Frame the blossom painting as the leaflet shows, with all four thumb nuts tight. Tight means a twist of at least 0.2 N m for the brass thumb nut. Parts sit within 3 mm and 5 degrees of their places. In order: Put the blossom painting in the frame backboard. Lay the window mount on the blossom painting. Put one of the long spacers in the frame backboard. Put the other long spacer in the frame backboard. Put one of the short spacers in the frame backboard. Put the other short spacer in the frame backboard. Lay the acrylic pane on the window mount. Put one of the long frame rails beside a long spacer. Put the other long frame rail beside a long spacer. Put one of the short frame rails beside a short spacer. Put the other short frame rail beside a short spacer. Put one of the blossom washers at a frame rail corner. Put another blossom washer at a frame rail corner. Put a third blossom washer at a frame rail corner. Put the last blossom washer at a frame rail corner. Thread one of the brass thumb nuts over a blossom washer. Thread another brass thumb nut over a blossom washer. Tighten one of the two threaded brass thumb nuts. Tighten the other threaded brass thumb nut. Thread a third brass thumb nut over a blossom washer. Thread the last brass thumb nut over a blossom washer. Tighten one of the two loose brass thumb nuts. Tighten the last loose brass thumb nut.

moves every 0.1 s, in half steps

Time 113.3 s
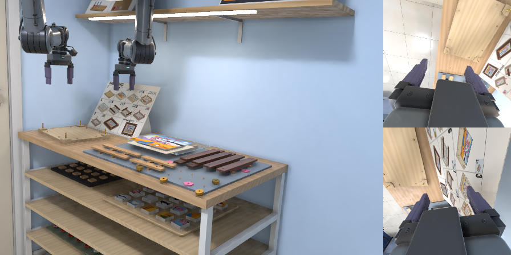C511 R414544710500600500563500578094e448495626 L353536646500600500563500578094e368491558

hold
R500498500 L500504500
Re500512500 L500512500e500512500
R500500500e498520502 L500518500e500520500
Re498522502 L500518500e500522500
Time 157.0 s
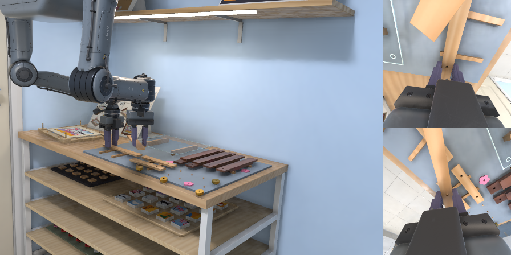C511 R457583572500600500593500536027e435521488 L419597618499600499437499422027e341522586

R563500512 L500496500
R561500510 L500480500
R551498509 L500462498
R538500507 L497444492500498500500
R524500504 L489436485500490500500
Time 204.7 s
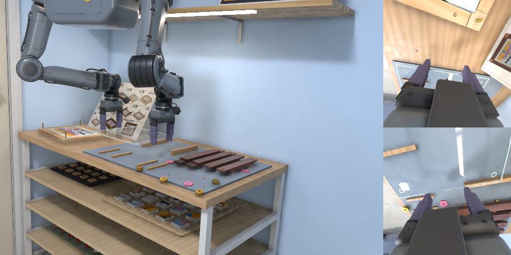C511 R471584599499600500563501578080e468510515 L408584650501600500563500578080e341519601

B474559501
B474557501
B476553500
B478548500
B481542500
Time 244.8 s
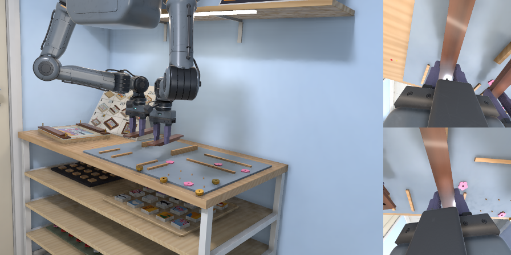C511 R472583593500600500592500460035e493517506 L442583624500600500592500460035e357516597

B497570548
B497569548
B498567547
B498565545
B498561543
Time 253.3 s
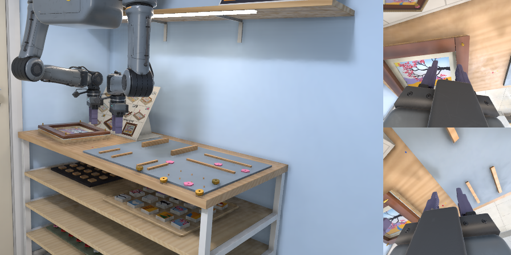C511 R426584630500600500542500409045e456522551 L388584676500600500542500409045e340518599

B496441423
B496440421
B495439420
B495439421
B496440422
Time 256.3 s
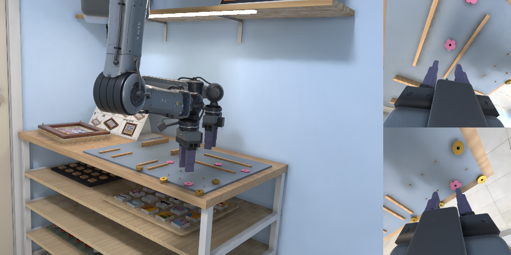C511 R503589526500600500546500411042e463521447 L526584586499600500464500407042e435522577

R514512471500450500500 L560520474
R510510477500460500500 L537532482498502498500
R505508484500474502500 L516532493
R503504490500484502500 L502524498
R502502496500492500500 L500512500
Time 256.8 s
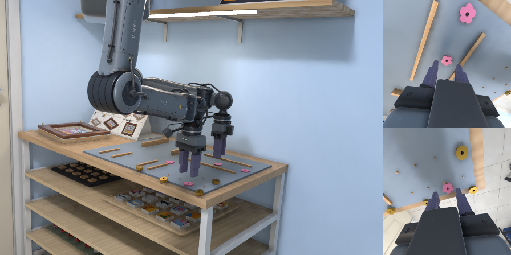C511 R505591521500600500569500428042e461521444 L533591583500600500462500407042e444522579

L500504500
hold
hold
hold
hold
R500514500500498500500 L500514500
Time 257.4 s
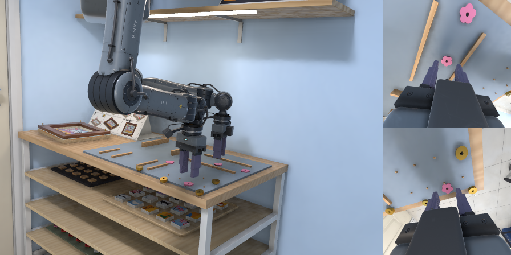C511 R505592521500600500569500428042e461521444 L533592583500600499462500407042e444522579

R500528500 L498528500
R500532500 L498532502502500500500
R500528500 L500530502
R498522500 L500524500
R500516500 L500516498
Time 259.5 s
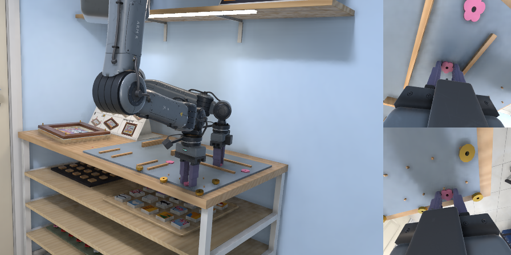C511 R505600521500600500570500429030e464521445 L533600583500600500462500407030e446522581

R500488500 L500484500
R500472500 L500466500
R500458500 L500448500
R500448500 L494438498
R500450500 L470444492
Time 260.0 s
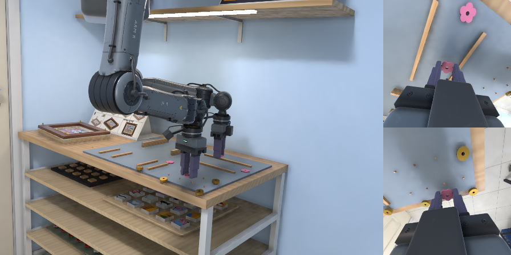C511 R505591521500600500570500429030e461521444 L533589583500600500462500407030e443522579

R500458500 L443460486500500502500
R496470500 L421480481
R498480500 L411494478
L413500478
R500498500 L421502479
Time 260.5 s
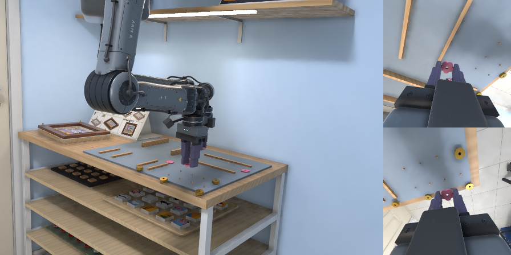C511 R505584521500600500570500429030e459520444 L513584577500600500462500407030e423521577

L435502482
L449500485
L464500492
L476500494
hold
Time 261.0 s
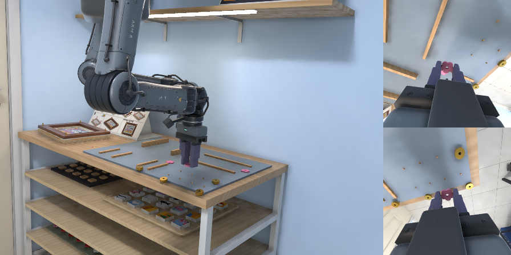C511 R505584521500600500570500429030e459520444 L500584574500600500462500407030e410518579

hold
L500500500
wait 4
L500500502
hold
hold
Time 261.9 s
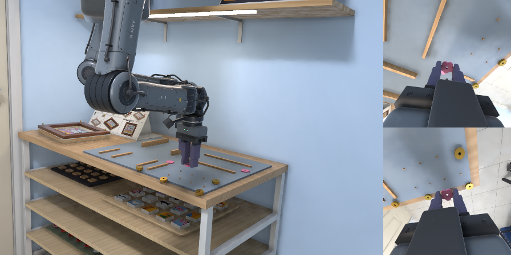C511 R505584521500600500570500429030e459520444 L499584574500600500462500407030e410518579

hold
B500502502
B501507509
B501513518
B501520527
B502528535
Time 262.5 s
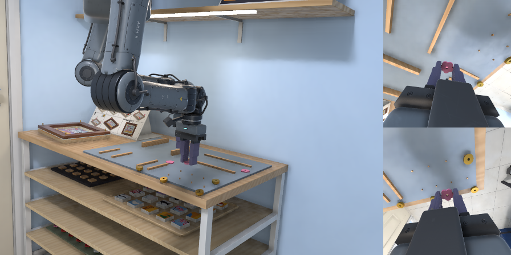C511 R504584529500600500574500432030e462520450 L495584582500600500467500406030e406518582

B503534544
B502539552
B502544558
B502549564
B502553569
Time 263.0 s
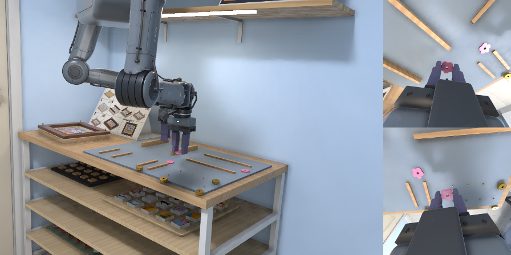C511 R494584563500600500586500449030e469520477 L475584613500600500487500401030e387518595

B502556573
B502559577
B501560579
B501561580
B501561580
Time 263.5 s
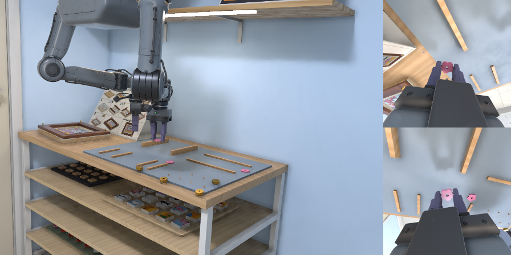C511 R468584607500600500597500476030e470520517 L435584649500600500516500401030e357518606

B502560579
B502558577
B502555573
B502552568
B502548563
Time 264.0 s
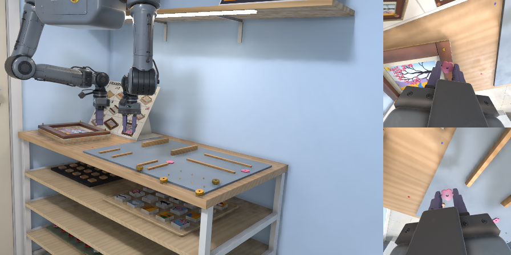C511 R435584638500600500600500502030e459520555 L392584670500600500542500409030e325518607

B502543557
B502538550
B502533543
B502526535
B501519526
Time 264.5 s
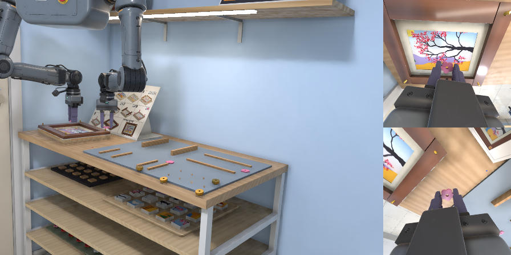C511 R405584655500600500598500522030e446520576 L357584678500600500559500419030e306518604

B501513516
B501506507
hold
hold
hold
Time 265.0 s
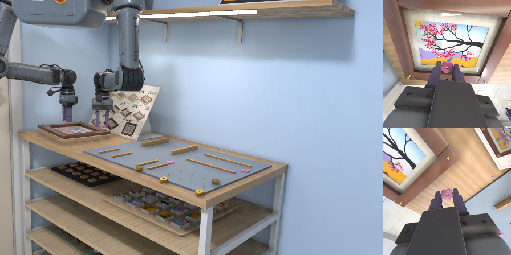C511 R399584657500600500597500526030e444520580 L350584678500600500562500422030e302518603

hold
hold
hold
hold
hold
R499500512500512500500 L501500518500496500500
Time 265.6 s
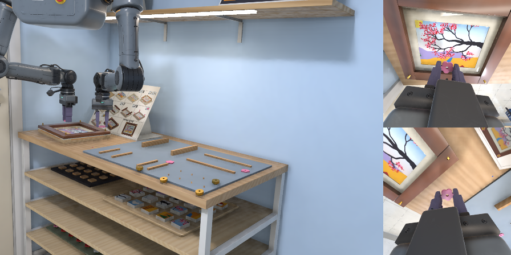C511 R399584657500600500597500526030e444520580 L350584678500600500562500422030e302518603

R498500524500526500500 L501500540500490500500
R497498544500544500500 L501498568500482500500
R496500556500558500500 L502498588500476500500
R498500562500564500500 L501500602500472500500
R498500558502562500500 L503500606502472500500
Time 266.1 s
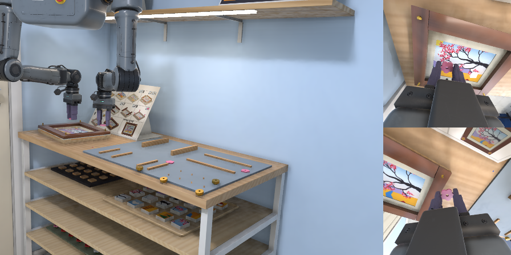C511 R398584669500600499598500482030e438522589 L350584698500600499575500434030e313521616

R497502546502550498500 L503500602502472500500
R496506530500536498500 L502500596500474500500
R499512518500520500500 L503500582500478500500
R499516508 L502504562502482500500
R500512500 L500514534
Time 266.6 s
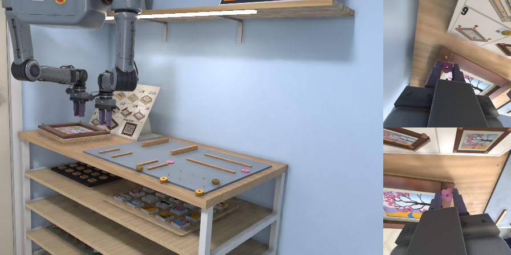C511 R398586677500600500589500455030e435522596 L351584722500600500588500453030e321521637

R500504498500500500500 L499518514500498500500
L500512504
R500500500
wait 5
L502500500
hold
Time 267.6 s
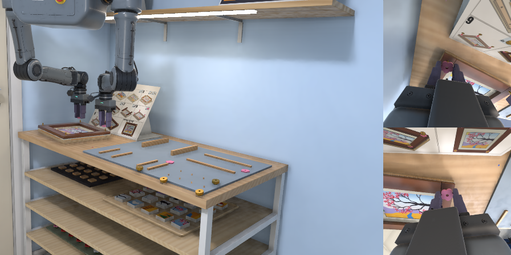C511 R398587677500600500589500455030e435522595 L351587724500600500589500454030e321521639

hold
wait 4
R500508500500502500500 L500508500
R502516500500504500500 L500516498502498502500
R502516500 L500516498
R500514500 L500516498500500500500
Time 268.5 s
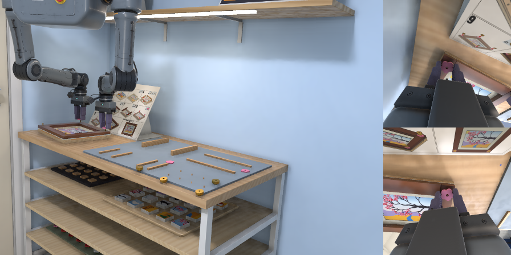C511 R398589677500600500588500453030e435522596 L351589724499600500589501455030e320521640

R500516500 L500516500
R500516500 L500518500
R500510498 L500512500
R500504500
hold
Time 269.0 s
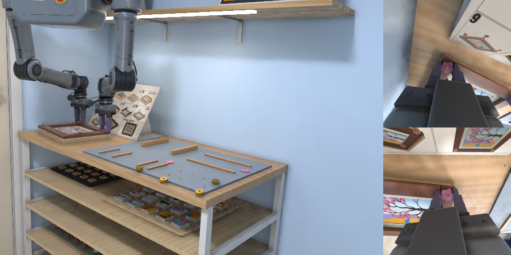C511 R398593677500600500588500453030e434522596 L351593724499600500589501454030e321521640

hold
R500500500500502500512 L500500500500500500512
hold
hold
hold
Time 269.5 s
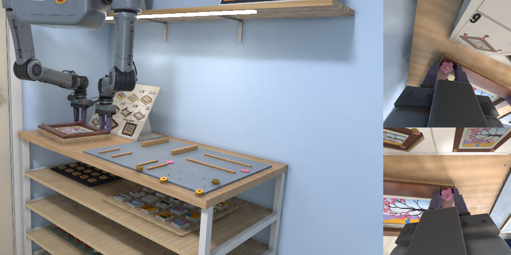C511 R398593677500600500588500452039e434522596 L351593724499600500589501454042e321521640

hold
hold
R500498500 L500496500
R500488500 L500480500
R500478500 L498466494
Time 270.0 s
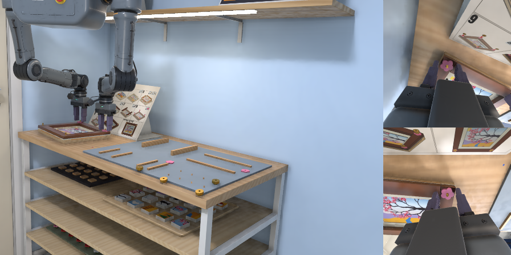C511 R398591677500600500588500452042e434522596 L351590724499600500589501454042e321521640

R500470500 L492462469
R500468498 L486468443
R500474498 L482482433
R500482500 L484494439
R500490502 L489500457
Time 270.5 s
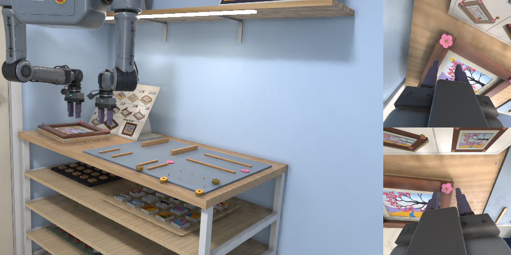C511 R398584677500600500588500452042e436522595 L348584709500600500589501454042e316522626

L492500473
L497500488
L498500496
hold
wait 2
B498495494
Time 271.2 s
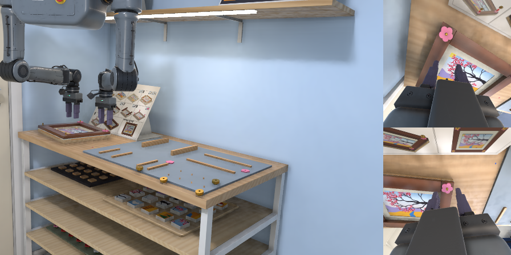C511 R398584677500600500588500452042e436522595 L347584707499600500589501454042e315522622

B495486485
B490476474
B486467464
B483459456
B480452448
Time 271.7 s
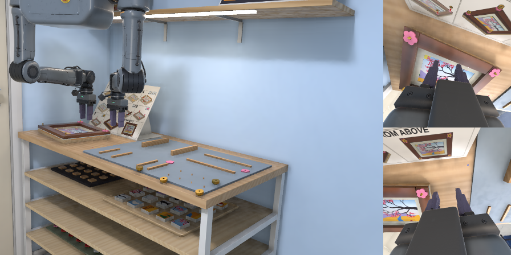C511 R418584664500600500582500443042e447522579 L371584700499600500583501445042e330522619

B477447442
B474443437
B473440434
B473440434
B473441434
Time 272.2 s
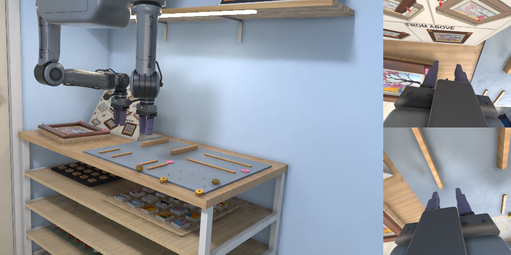C511 R458584628500600500566500425042e465522539 L421584674499600500568501426042e361522606

B474443437
B476446441
B479451446
B482458453
B486466462
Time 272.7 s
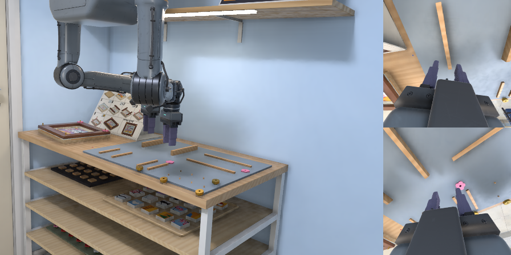C511 R485584588500600500548500412042e472522500 L459584641500600500550501413042e385522588

B489475472
B493484482
B497493492
hold
hold
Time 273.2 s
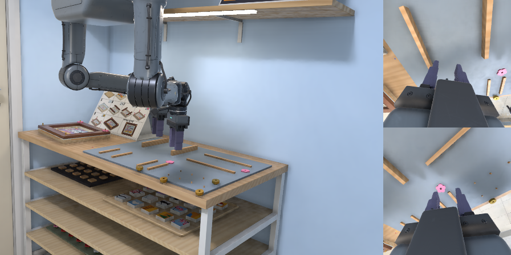C511 R491584577500600500543500410042e473522489 L467584631500600501545501411042e391522582

hold
hold
hold
hold
R518500497500496500500 L505500482500494500500
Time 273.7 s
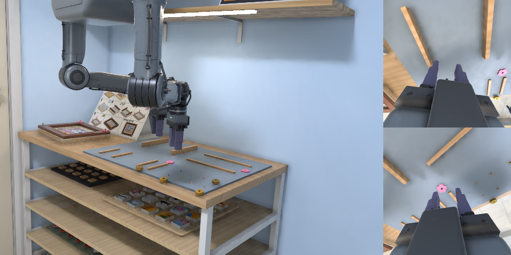C511 R491584577500600500543500410042e473522489 L467584631500600500545501411042e391522582

R541500493500492500500 L515500463500488500500
R569500489500488500500 L524500437500482500500
R589500488500484500500 L532500418500476500500
R603500485500480500500 L536502406500472500500
R607500483500478500500 L537500402500472500500
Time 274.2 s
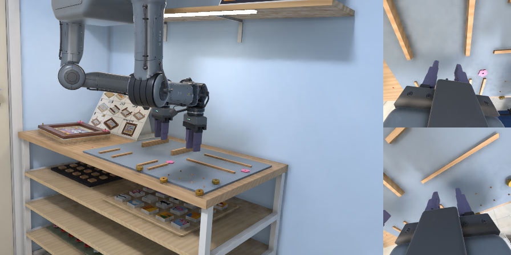C511 R510584574500600500554500416042e474522492 L474584613499600501561501421042e389522583

R607498485500480500500 L537500400500472500500
R607498485500480500500 L539500402500470500500
R609500485500480498500 L538502406500470498500
R609500483500480498500 L534504410498472498500
R605500483500480500500 L525518431498480500500
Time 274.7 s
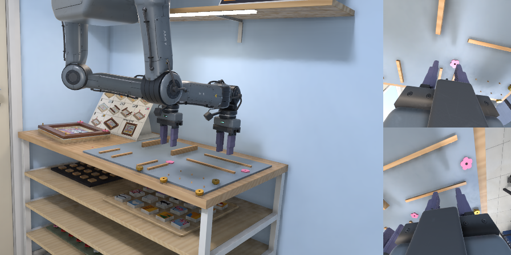C511 R540584570500600500570500428042e483521500 L484585587500600501580501441042e394522585

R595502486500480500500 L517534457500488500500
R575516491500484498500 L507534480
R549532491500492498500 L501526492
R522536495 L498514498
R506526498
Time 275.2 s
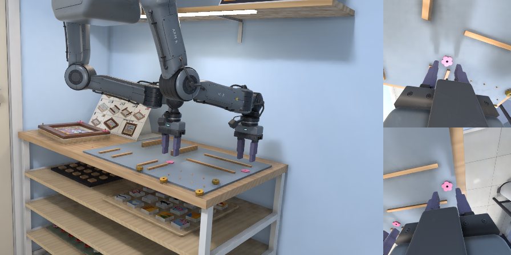C511 R558590567500600500577500437042e494518505 L486592580500600501584501445042e398522582

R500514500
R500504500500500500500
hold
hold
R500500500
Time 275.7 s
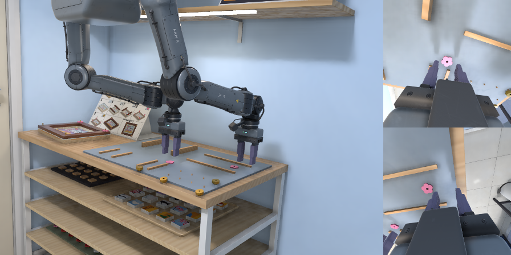C511 R558591567500600500577500437042e495517505 L486592581500600501583501445042e398522582

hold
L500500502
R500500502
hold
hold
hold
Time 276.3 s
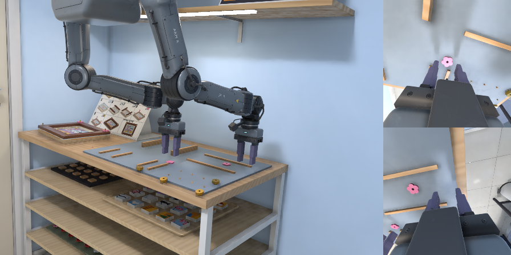C511 R558591567500600500577500437042e495517505 L486592581500600501583501445042e398522582

R498490500 L500490500
R498480500 L500478500
R500474500 L500470500
R500472500 L500470500
R500478500 L500476502
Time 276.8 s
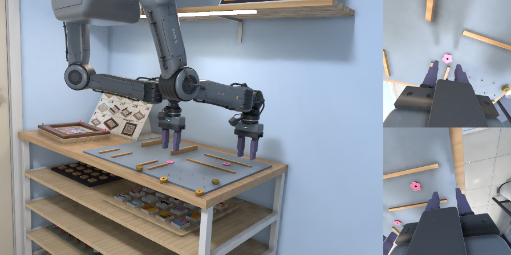C511 R558587567500600500577500437042e494518505 L486587581500600501583501445042e397522584

R500486500 L500484502
R500492500
hold
L500500498
hold
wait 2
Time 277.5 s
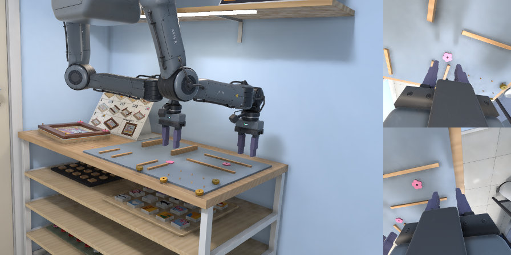C511 R558584567500600500577500437042e493518505 L486584581500600501583501445042e397522585

B500498504
B500493515
B501485531
B501477546
B501471558
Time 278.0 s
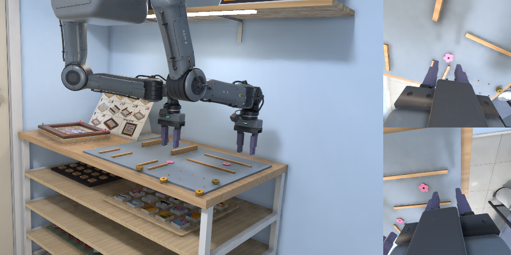C511 R558584574500600500583500444042e499518507 L485584582500600501588501452042e396522578

B502467565
B502466568
B502466567
B502469562
B502474552
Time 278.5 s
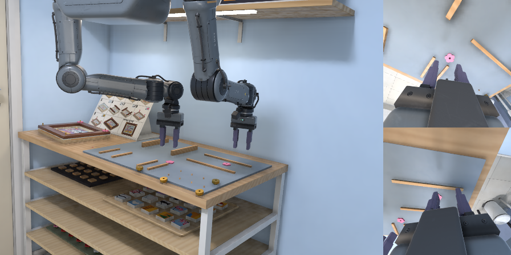C511 R556584594500600499595500468042e516518513 L484584582500600500597500478042e399522556

B501480540
B500488525
hold
hold
hold
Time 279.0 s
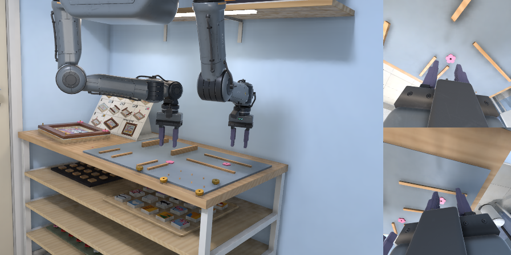C511 R554584599500600500597500474042e521518516 L483584582499600501599501484042e400522550

hold
hold
hold
R498500498500502500500 L500500500500502500500
R491506489500508500500 L502506498500510500500
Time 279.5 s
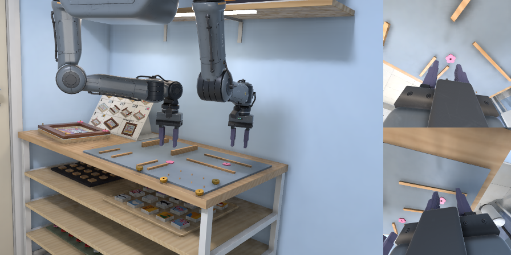C511 R554584599500600500596500472042e521518516 L483584582499600501598501482042e400522550

R479512479500518500500 L504514496500520500500
R466520466500530500500 L506520494500532500500
R459526459500538500500 L506524496500538500500
R459524459500538500500 L506524496498538500500
R466520466502532500500 L506520496498532498500
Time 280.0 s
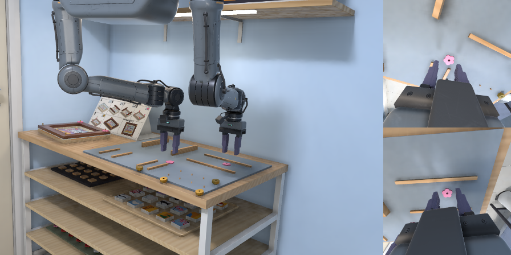C511 R544590589500600500584500445042e515521506 L485590581500600500588500453042e402522548

R476514476502522500500 L506514496500524498500
R483510483500514500500 L502510498500516500500
L502504500
R500502498
hold
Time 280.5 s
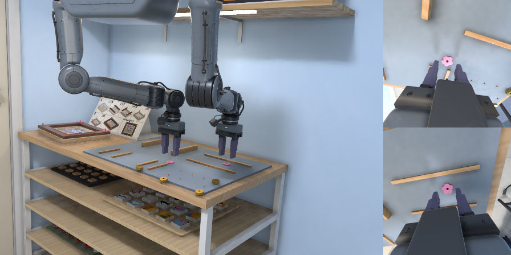C511 R542592586500600500578500438042e512522501 L486592580500600500583500444042e403522548

hold
R500514500 L500514500
R502526500498502500500 L502526500
R502530500 L502530500
R502528500500500500500 L502528502
